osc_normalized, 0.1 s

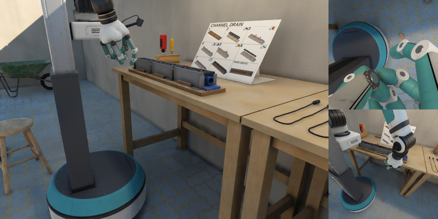R 105 -456 994, 31 16 -94, -83 -43 -35, 18, tips 0 29 97, 27 -9 146, 5 -10 115, -6 -9 116, -27 -9 147. Base. Camera -107 -1252 1100, 40 85 -34, 90 -43 -1

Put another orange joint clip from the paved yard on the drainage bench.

[0.000, 0.002, -0.048, 0.000, 0.000, 0.000, 0.77, 0.000, 0.000, 0.000, 0.000, 0.000, 0.000, 0.000, 0.000, 0.000, 0.000, 0.000, 0.000, 0.000, 0.000, 0.000, 0.000, 0.000, 0.000]
